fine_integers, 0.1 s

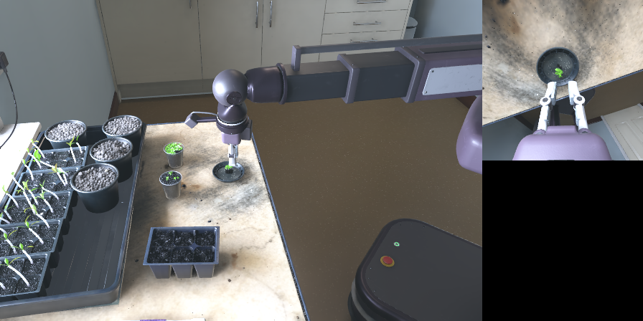R 544 495 853, 7 -12 -99, 48 -86 14, 18. Camera 91 1075 1407, 47 -64 -61, -80 -60 0
54444,49461,85289,29071,7560,614,1781

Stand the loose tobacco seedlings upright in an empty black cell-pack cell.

54497,49505,82619,29067,7565,616,1782
